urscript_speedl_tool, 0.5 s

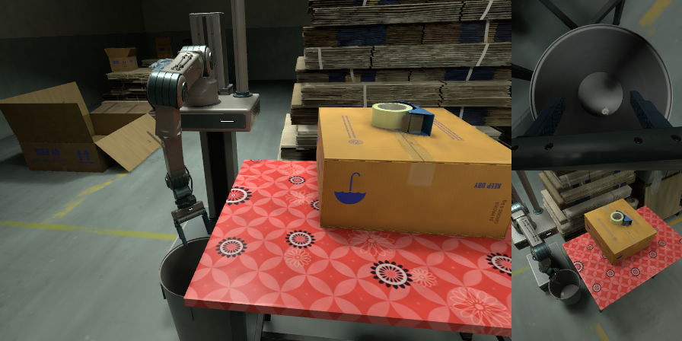R -238 686 901, 28 90 -34, -77 -1 -64, 90. Camera 1214, -2 43 90, 100 4 0

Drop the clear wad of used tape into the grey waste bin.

speedl(in_tool([0.022, -0.019, -0.096, 0.00, 0.00, 0.00]), a=5)
rq_move(46)
